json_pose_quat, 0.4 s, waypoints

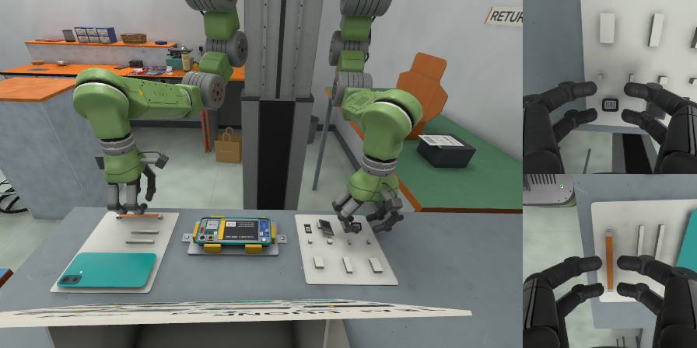R 428 -344 47, 0 0 -100, 100 1 0, 15, tips 18 -16 131, 18 16 131, -18 16 131, -18 -15 130. L 472 168 34, 8 4 -100, 2 -100 -4, 29, tips 18 23 131, 18 -22 131, -18 -23 131, -18 22 130. Base. Camera 861 -71 440, -82 2 -57, 0 100 3
{"right": {"position": [0.428, -0.344, 0.047], "rotation": [0.001, -0.705, -0.709, -0.002], "gripper": 0.015, "thumb": [0.018, -0.016, 0.131], "index": [0.018, 0.016, 0.131], "middle": [-0.018, 0.016, 0.131], "ring": [-0.018, -0.015, 0.130]}, "left": {"position": [0.472, 0.168, 0.034], "rotation": [0.019, -0.999, -0.009, -0.040], "gripper": 0.029, "thumb": [0.018, 0.023, 0.131], "index": [0.018, -0.022, 0.131], "middle": [-0.018, -0.023, 0.131], "ring": [-0.018, 0.022, 0.130]}, "base": [0.000, 0.000, 0.000]}

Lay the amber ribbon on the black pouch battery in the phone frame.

{"right": {"position": [0.427, -0.349, 0.044], "rotation": [0.001, -0.705, -0.710, 0.000], "gripper": 0.016, "index": [0.018, 0.015, 0.131], "middle": [-0.018, 0.015, 0.131]}, "left": {"position": [0.473, 0.169, 0.033], "rotation": [0.018, -0.999, -0.010, -0.042], "thumb": [0.018, 0.023, 0.130], "index": [0.018, -0.023, 0.131]}}
